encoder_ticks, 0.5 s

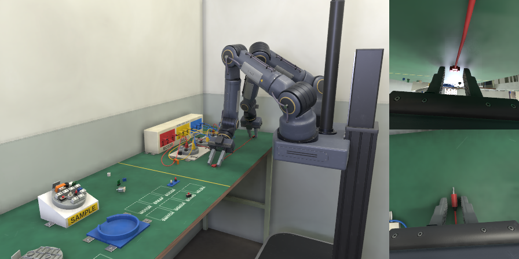R joints -48 75 -56 118 29 19 79, 380 -255 17, 0 -46 -89, -100 0 0, 26. L joints -24 68 -16 111 -68 57 -7, 380 260 16, 0 77 -64, -100 -1 0, 34. Torso joints 536. Base. Camera -167 1399 483, 48 -84 -24, -87 -49 -1
1500,2906,1411,3393,2375,2265,2944,26,1775,2824,1869,3312,1270,2697,1972,34,536,0,0,2048

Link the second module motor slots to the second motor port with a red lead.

1501,2912,1416,3392,2379,2261,2946,0,1777,2829,1868,3309,1267,2693,1975,0,535,0,0,2048
